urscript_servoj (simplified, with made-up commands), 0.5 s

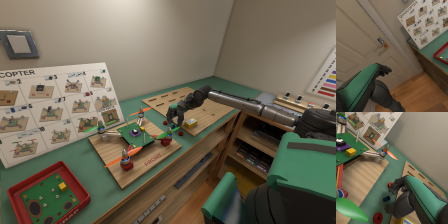R joints 115 100 -112 103 82 -49 6, 461 -508 902, -1 0 -100, 100 -2 -1, 33, tips 15 23 124, 24 71 125, 6 71 125, -10 40 66, -21 39 60. L joints 52 75 -13 130 74 -95 42, 432 286 1086, 1 0 -100, -100 1 -1, 96, tips 15 12 123, 21 -106 124, 4 -106 125, -13 -107 122, -28 -104 102. Torso joints 228. Base. Head -46 26. Camera 128 -66 1301, 56 -64 -52, -71 -70 10
right: servoj([2.0081, 1.7468, -1.9589, 1.7981, 1.4362, -0.8562, 0.1126])
right: rq_move(167)
right: set_thumb([0.015, 0.023, 0.124])
right: set_index([0.024, 0.071, 0.125])
right: set_middle([0.006, 0.071, 0.125])
right: set_ring([-0.010, 0.040, 0.066])
right: set_little([-0.021, 0.039, 0.060])
left: servoj([0.9119, 1.3040, -0.2353, 2.2750, 1.2935, -1.6519, 0.7318])
left: rq_move(0)
left: set_thumb([0.015, 0.012, 0.123])
left: set_index([0.021, -0.106, 0.124])
left: set_middle([0.004, -0.106, 0.125])
left: set_ring([-0.013, -0.107, 0.122])
left: set_little([-0.028, -0.104, 0.102])
set_torso([0.228])
set_base([0.000, 0.000, 0.0000])
set_head([-0.7984, 0.4555])

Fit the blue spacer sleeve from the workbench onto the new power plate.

right: servoj([1.9819, 1.7393, -1.9815, 1.7924, 1.4264, -0.8066, 0.1212])
right: rq_move(166)
right: set_thumb([0.015, 0.022, 0.124])
set_head([-0.7958, 0.4548])
